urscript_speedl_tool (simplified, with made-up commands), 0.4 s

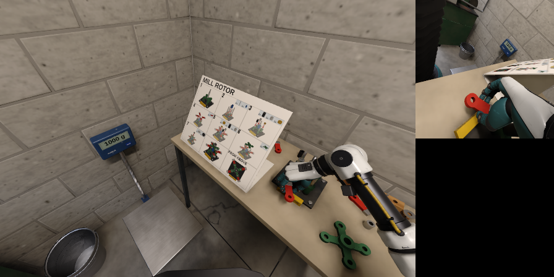R 305 553 327, 0 100 -1, -96 0 27, 23, tips 15 28 124, 24 66 125, 7 66 125, -10 41 58, -22 41 52. Base. Camera 622, 0 67 74, 100 0 0

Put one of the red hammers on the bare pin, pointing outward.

speedl(in_tool([0.001, 0.001, -0.002, 0.02, -0.02, 0.00]), a=5)
rq_move(234)
set_thumb([0.000, 0.000, 0.000])
set_index([0.000, 0.000, 0.000])
set_middle([0.000, 0.000, 0.000])
set_ring([0.000, 0.000, 0.000])
set_little([0.000, 0.000, 0.000])
set_base([-0.032, 0.032, -0.385])
